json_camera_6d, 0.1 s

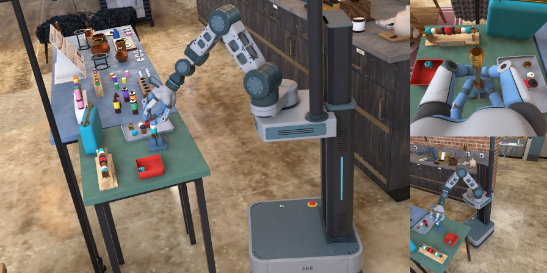R -236 -78 2055, -59 77 23, 38 2 92, 27, tips 0 -20 154, 16 0 153, 0 26 157, -27 0 157. Base. Camera 1013, -12 -87 -47
{"arm": {"position": [-0.236, -0.078, 2.055], "rotation": [-0.708, -0.636, 0.306, 0.382, 0.020, 0.924], "gripper": 0.027, "thumb": [0.000, -0.020, 0.154], "index": [0.016, 0.000, 0.153], "middle": [0.000, 0.026, 0.157], "ring": [-0.027, 0.000, 0.157]}, "base": [0.000, 0.000, 0.000]}

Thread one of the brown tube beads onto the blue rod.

{"arm": {"position": [-0.236, -0.078, 2.056], "rotation": [-0.708, -0.637, 0.306, 0.382, 0.019, 0.924], "gripper": 0.012, "thumb": [0.000, -0.019, 0.154], "index": [0.016, 0.000, 0.153], "middle": [0.000, 0.015, 0.153], "ring": [-0.016, 0.000, 0.153]}, "base": [0.000, 0.000, 0.000]}
